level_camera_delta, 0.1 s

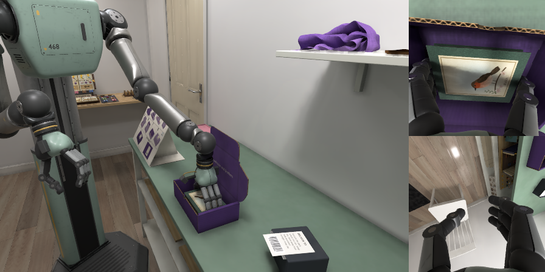R -374 368 594, 35 91 -24, 93 -30 22, 44, tips 0 -32 145, 23 30 147, 0 30 147, -23 30 147. L -2 559 778, -1 100 0, -43 0 90, 126, tips 0 84 140, 23 -83 141, 0 -83 141, -23 -82 141. Base. Camera 591, 0 36 93, 100 1 0

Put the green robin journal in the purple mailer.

R500500500500500500499t500500500i500500500m500500500r500500500 L500518500500500500500t500489505i500503501m500506503r500507503 B500500500
